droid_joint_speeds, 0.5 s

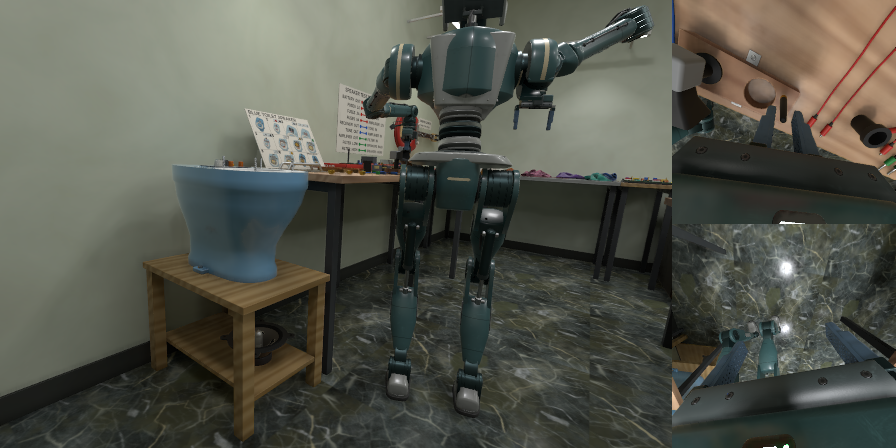R joints -22 122 24 126 114 -72 45, 348 -296 1025, 0 0 -100, 0 -100 0, 110. L joints 73 27 -68 63 70 -96 116, 587 209 906, 0 1 -100, 99 -11 0, 23. Torso joints 391. Base. Camera -1229 83 846, 95 25 -18, 27 -96 5

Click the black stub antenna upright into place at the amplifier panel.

[0.00, 0.00, 0.00, 0.00, 0.00, 0.00, 0.00, 0.00, -0.11, -0.03, -0.08, -0.10, -0.03, 0.19, -0.04, 0.79, 0.000, 0.000, 0.000, 0.000]
